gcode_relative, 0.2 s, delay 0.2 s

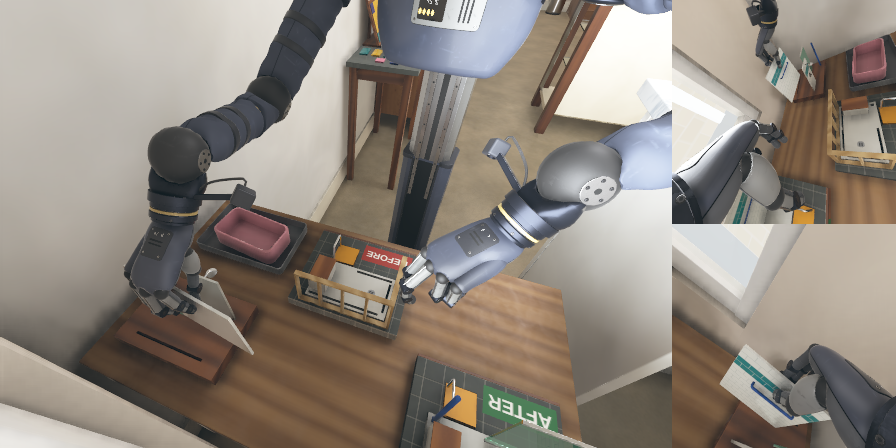R 687 -176 1062, 1 0 -100, 99 15 1, 0, tips 16 38 124, 22 53 126, 4 52 125, -13 50 122, -27 50 109. L 499 150 1089, -1 0 -100, -68 73 0, 75, tips 15 -2 124, 24 -92 125, 7 -91 126, -10 -41 66, -21 -39 59. Base. Camera 784 134 1487, -60 -33 -73, -47 88 -1

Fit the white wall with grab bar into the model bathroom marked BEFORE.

T1 G91 G1 X-34.0 Y28.3 Z10.6 A0.2 B0.1 C0.3 S0.0
